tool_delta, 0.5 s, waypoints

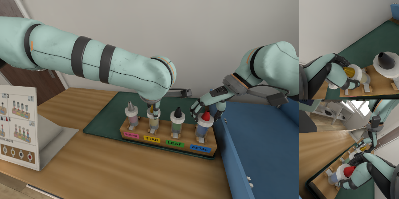R 167 269 259, 0 100 -1, -99 0 16, 42, tips 13 12 104, 18 67 105, 3 66 105. L -3 267 305, -1 100 0, 19 0 -98, 42, tips 13 -12 105, 18 -68 105, 3 -66 105. Base. Head 14 21. Camera 1276, -4 57 82, 100 6 0

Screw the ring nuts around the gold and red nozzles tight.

R500500500500501623487t501505500i500495500m501498500 L498500502500501622487t500494499i500506499m501503499 B500499500 E500500
